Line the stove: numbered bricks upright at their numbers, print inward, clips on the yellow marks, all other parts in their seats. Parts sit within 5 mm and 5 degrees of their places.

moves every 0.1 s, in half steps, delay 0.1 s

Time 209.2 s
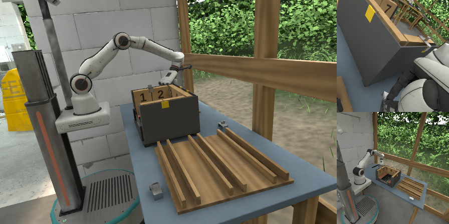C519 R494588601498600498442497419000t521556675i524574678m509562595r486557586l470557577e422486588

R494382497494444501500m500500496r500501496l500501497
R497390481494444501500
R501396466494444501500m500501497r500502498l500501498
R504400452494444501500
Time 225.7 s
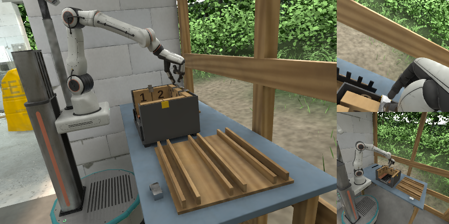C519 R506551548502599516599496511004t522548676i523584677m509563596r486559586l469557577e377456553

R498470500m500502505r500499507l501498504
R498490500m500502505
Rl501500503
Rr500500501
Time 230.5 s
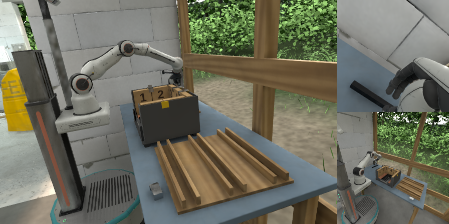C519 R501607678499600500480500598026t522543677i533590678m509590678r486557594l470556584e431504597

R498530498t500506500i500494500m500494500
R498520498t499506500m500494500
R500508498t499506500i500494500m500494500
R498502498t500506500i500494500m500494500
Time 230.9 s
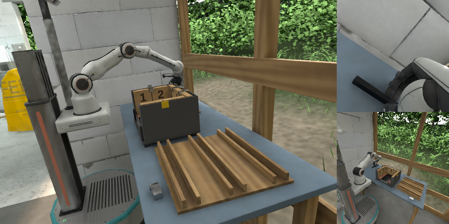C519 R501612678499600500480500598013t521549677i533584678m509584679r486557594l470556584e432506598

Rt500506499i500497499m500499499
Ri500497499m500496498
Rt502518493i498491496m499491495r500500497l500500498
Rt503529488i497485494m499484493r500500496l501500496
Rt504534485i497482493m499482491r500500496l501501496
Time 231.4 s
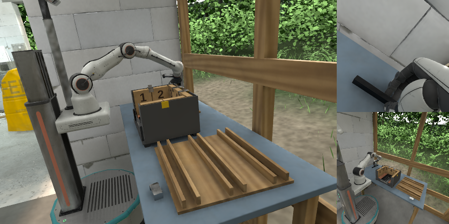C519 R501612678499600500480500598009t521552677i533582678m509582678r486557592l470556583e432506598

Rr500500496l501501496
Rt504533486r500500496l501501497
R498494498r500501496l501501497
Rr500501496l500501497
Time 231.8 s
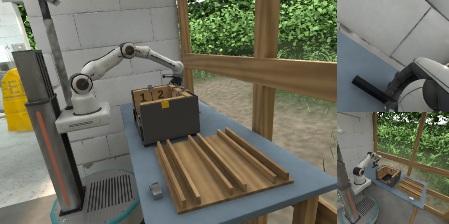C519 R501612678499600500480500598007t522553676i534581678m510582678r486557587l470557578e432506598

hold
Rr499501496l500501497
hold
R499486496500502500500
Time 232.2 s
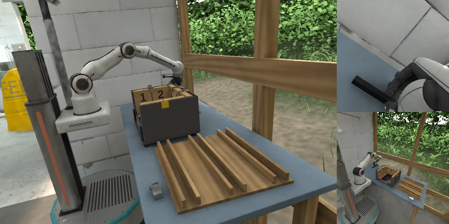C519 R501612678499600500480500598007t522553676i534581678m510582678r486559582l470558574e432506598

R493468491500508500500r500502498l500501498
R487446480500516500500
R480418462500526500500
R476404448500534500500
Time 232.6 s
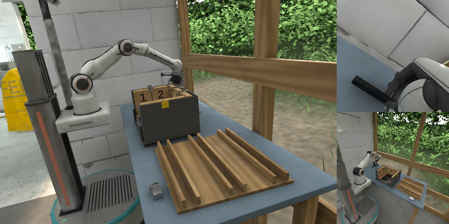C519 R499605675499600500488500599007t522553676i534581678m510582678r486560580l469559572e426493593

R472402435498540500500
R469412426496542501500
R469416416496544501500
R468418408496548501500
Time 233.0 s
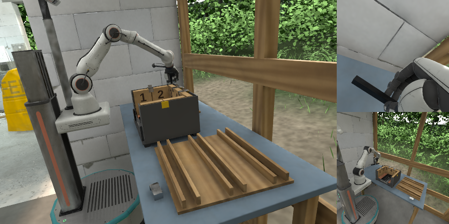C519 R493585661499600500519500598007t522553676i534581678m510582678r486560580l469559572e408472581

R467422402496550501500
R466426395496552501500
R466430393495552503500
R469436392495554503500
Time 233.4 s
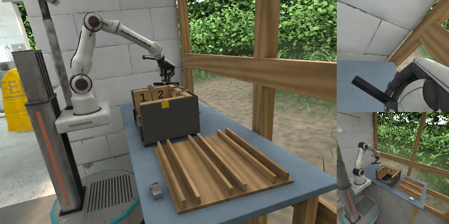C519 R485570639498600499556501583007t522553676i534581678m510582678r486560580l469559572e385459567

R471442392493554503500
R471444392493552503500
R471446390493552503500
R471450388493554503500
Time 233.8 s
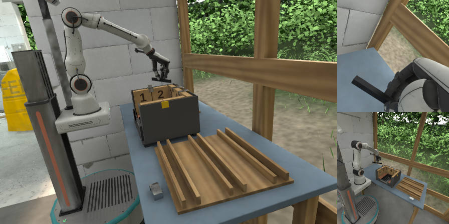C519 R478558616496600500584503554007t522553676i534581678m510582678r486560580l469559572e364455556

R473454386493556503500t505533486m497483492r499501499
R476458385495556503500
R478466385495554505500
R480472381495554505500
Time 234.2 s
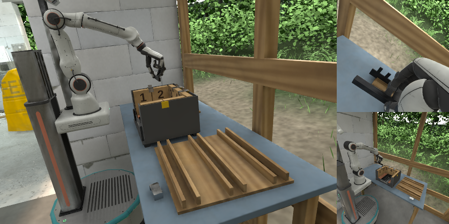C519 R472549592495600502599505515007t521553676i534582678m509582678r485561579l469559572e346457551

R485478380493554505500
R485484378495554505500
R489496377495554503500
R493510375495554503500
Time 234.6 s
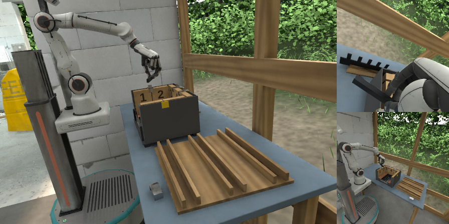C519 R468546566493600505596508474007t521553676i534582678m508582678r485561579l469559572e338459553

R500526374495556505500
R505540377495556505500
R510554384495554503500
R517568391496552501500
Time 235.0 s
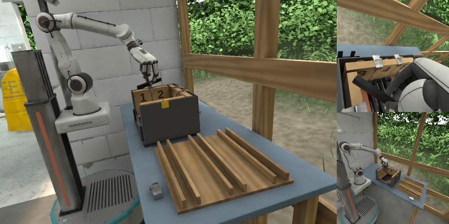C519 R468553540493599508577511438007t521553676i534582678m508582678r485561579l469559572e346457557

R524584402498552502500
R528592413498550502500
R532600424496548501500
R535604435496544501500
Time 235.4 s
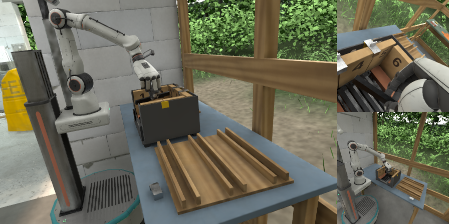C519 R472572520495599512548513413007t521553676i534582678m508582678r485561579l469559572e369455555

R530588450496536501500
R522562465496526499500
R513532482496514499500
hold
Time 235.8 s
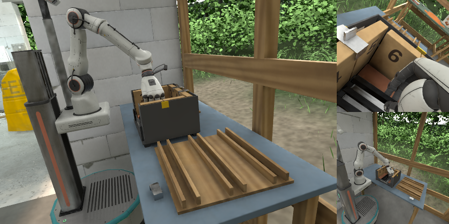C519 R478590511497599513526513404007t521553676i534582678m508582678r485561579l469559572e387458551

hold
hold
hold
hold
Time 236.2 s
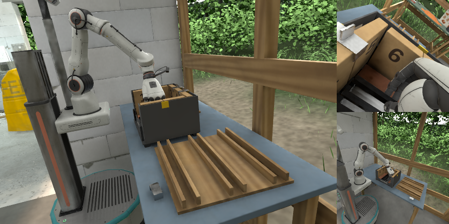C519 R478590511497599511525512404007t521553676i534582678m508582678r485561579l469559572e388459551

hold
R500498500
hold
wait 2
R499508504501498496500
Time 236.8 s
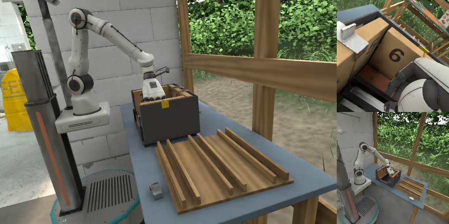C519 R479591511496599511525512404007t521553676i534582678m508582678r485561579l469559572e388459551

R499520506499496492500
R497520504
R498512502t504533486i496482493
hold
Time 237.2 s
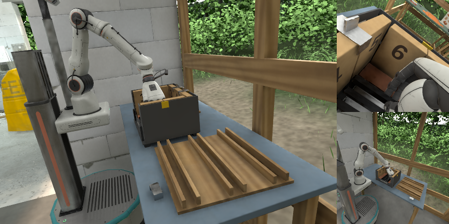C519 R479595511500599511528510404007t521553676i534582678m508582678r485561579l469559572e389459551

hold
R498496500
hold
R498498500t503525491i497486495m500488494
Rt501509497i499495498m500496498
R498496500t500499500i500501500m499500500
